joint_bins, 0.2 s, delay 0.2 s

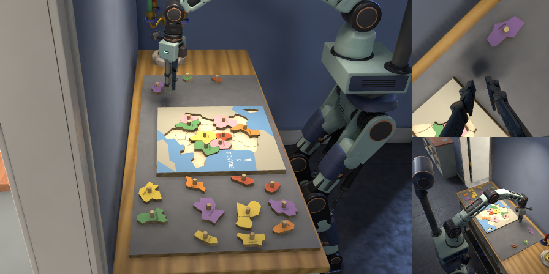R joints -1 57 -3 66 1 54 26, 678 -8 886, 6 -3 -100, -44 -90 0, 24. Torso joints 385. Base. Camera 692 1477 1650, -8 -83 -55, -100 8 3

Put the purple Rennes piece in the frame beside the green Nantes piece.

136 142 123 100 131 142 138 45 128 128 128 128
